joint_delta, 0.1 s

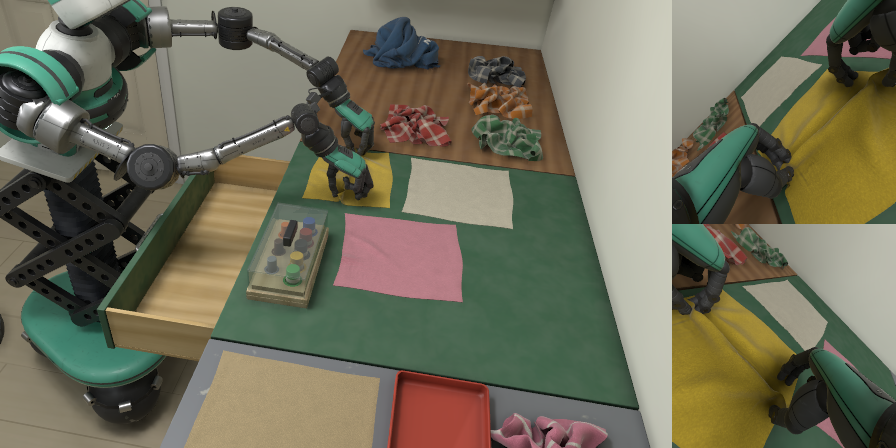R joints 76 5 -35 56 27 -75 14, 732 -64 858, -1 0 -100, 98 22 -1, 37, tips 15 21 124, 23 72 125, 6 72 125, -10 40 66, -22 39 60. L joints 101 29 -92 66 71 -54 33, 722 126 856, 1 0 -100, -98 20 -1, 0, tips 17 -42 122, 24 -54 126, 6 -52 124, -10 -43 56, -22 -42 51. Torso joints 168. Base. Camera 877 -1214 1643, -11 79 -60, 98 18 5

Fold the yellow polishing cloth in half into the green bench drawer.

R507494500484500507497501t500500500i500500500r500500500l500500500 L498500499499500501499500t502478490i497515494m499510494r500500500l501500500 B500500500
